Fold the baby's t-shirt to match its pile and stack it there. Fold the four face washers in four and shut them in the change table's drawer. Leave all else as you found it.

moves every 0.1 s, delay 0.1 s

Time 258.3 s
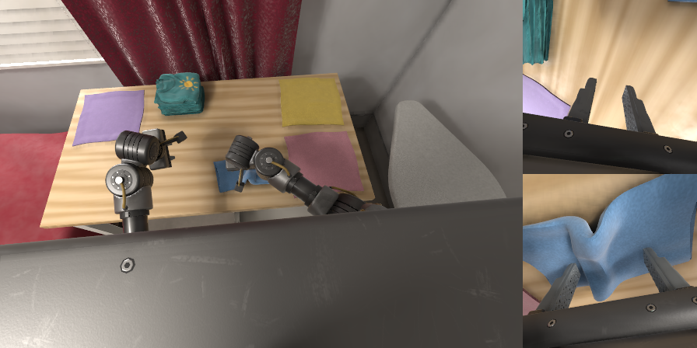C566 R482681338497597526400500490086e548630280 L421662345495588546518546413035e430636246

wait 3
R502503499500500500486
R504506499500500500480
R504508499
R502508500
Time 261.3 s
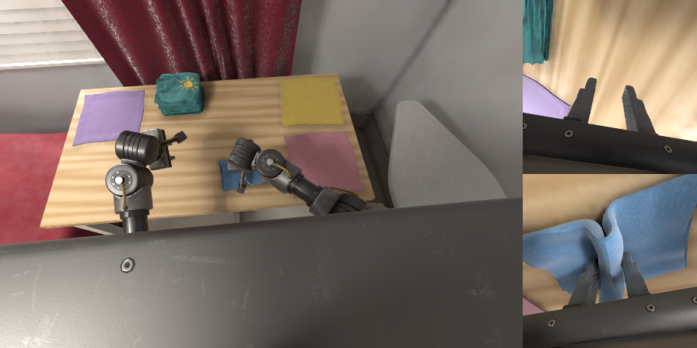C566 R483685338497597526400500490030e549630280 L421662345495588546518547413035e430636246

hold
hold
R500502500500500500490
R500502500500500500490
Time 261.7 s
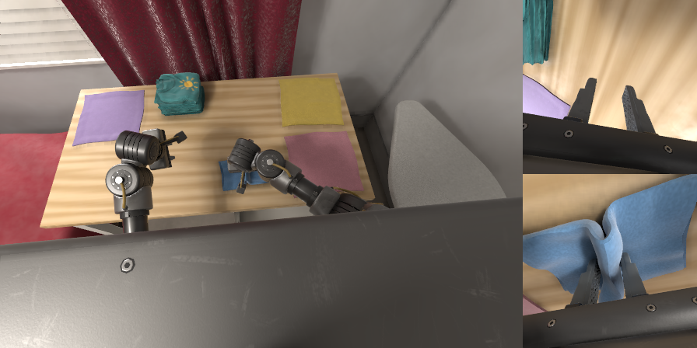C566 R483684338497596526400500490027e549630280 L421662345495588546518547413035e430636246

R500502500500500500494
hold
hold
hold
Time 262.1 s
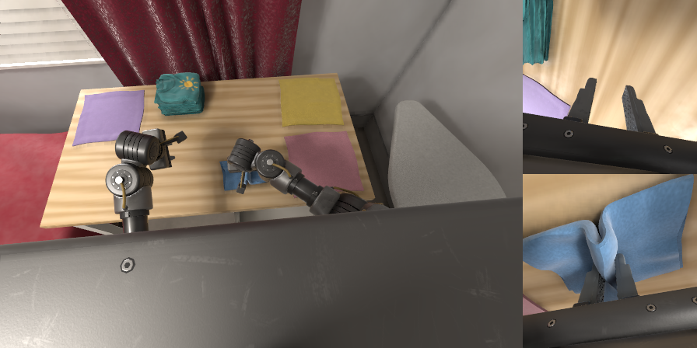C566 R483684339497596527400500490015e549630280 L421662345495588546518547413035e430636246

R500502500499500500493
R500502500499500500493
R500503499500500500494
R500503499500500500494
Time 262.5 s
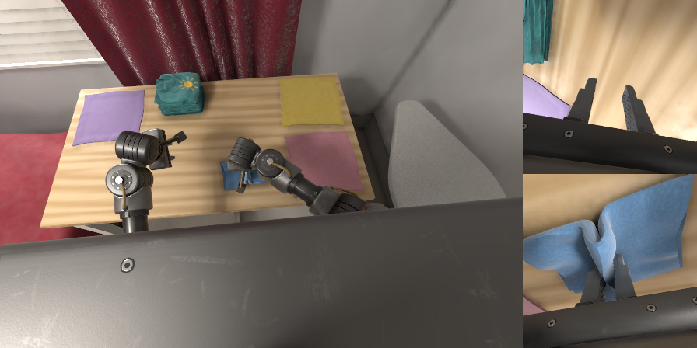C566 R483684339497597526400500490012e548630280 L421662345495588546518547413035e430636246

R501502500500500500494
R500502500500500500495
R500503500500500500495
R500503500499500500495
hold
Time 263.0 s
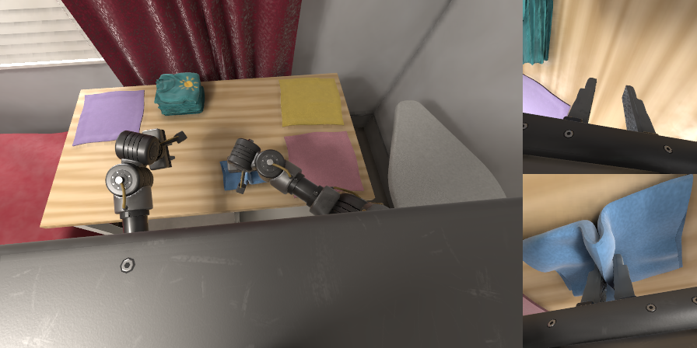C566 R483684339497596527400500490010e549630281 L421662345495588546518547413035e430636246

hold
hold
hold
R500498500
R500492500
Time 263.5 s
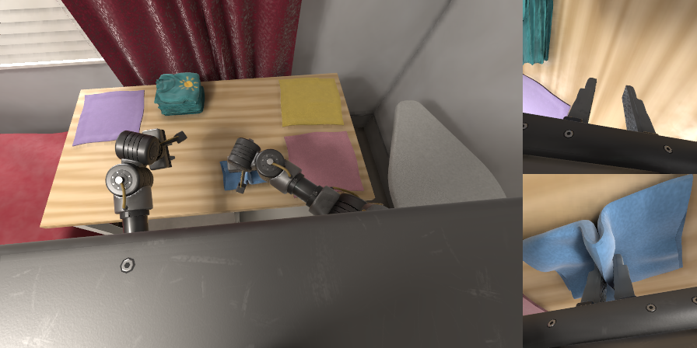C566 R483684339497597526400500490010e548630280 L421662345495588546518547413035e430636246

R500484500
R500478499
R500473499
R500471500
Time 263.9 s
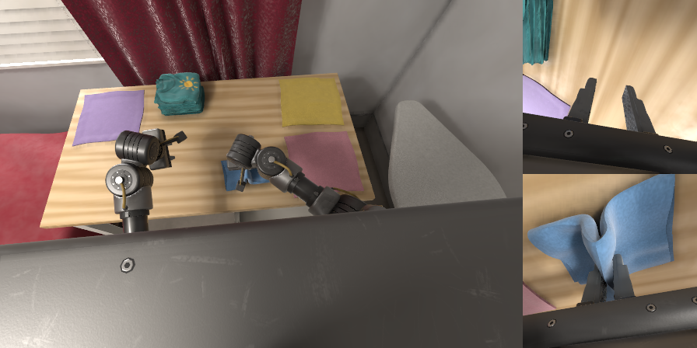C566 R483679338497597526400500491010e548630279 L421662344495588546518546413035e430636246

R500469501
R500469500
R500472500e495499502
R500475500e496498503
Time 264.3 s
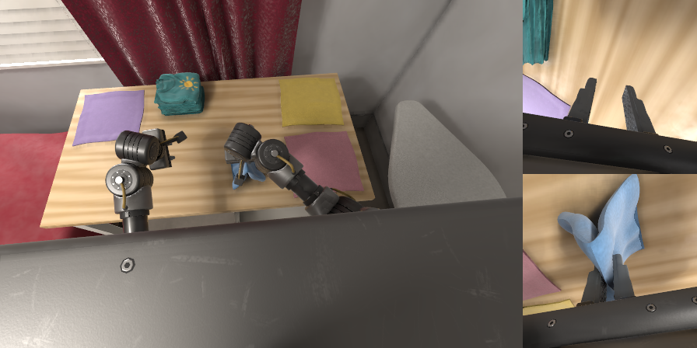C566 R484667338497597526400499490010e545630278 L421662345495588546518546413035e430636246

R500480500
R500485500
R500492500
hold
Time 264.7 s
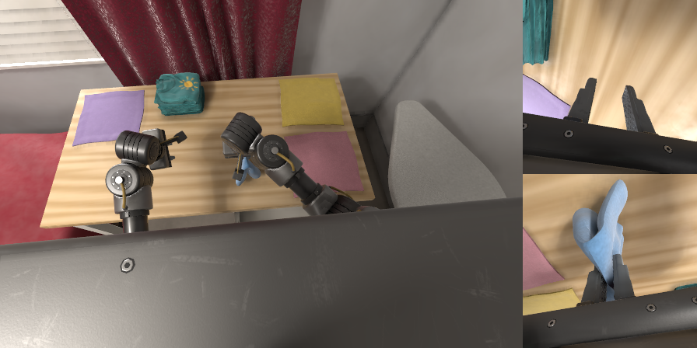C566 R484658338497597526400500491010e543629279 L421662345495588546518546413035e430636246

hold
hold
hold
hold
